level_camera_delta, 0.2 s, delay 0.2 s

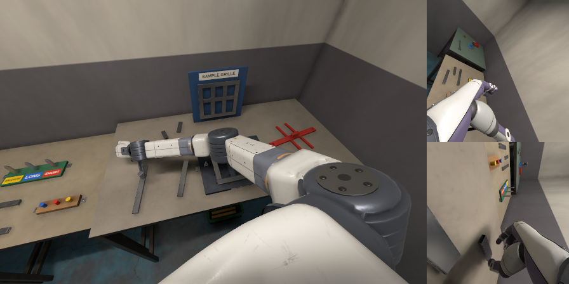R -396 609 491, -12 68 72, -99 0 -16, 22, tips 15 21 124, 15 72 125, 6 44 74, -10 40 66, -22 39 59. L -459 180 230, -10 10 99, 97 -20 12, 96, tips 15 12 123, 21 -106 124, 4 -106 125, -13 -107 122, -28 -104 102. Base. Head -37 48. Camera 643, 0 74 67, 100 0 0

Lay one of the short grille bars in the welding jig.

R501521501500500500499t500501500i500500500m500500500r500500499l500500500 L500500500 B500500500 E501500
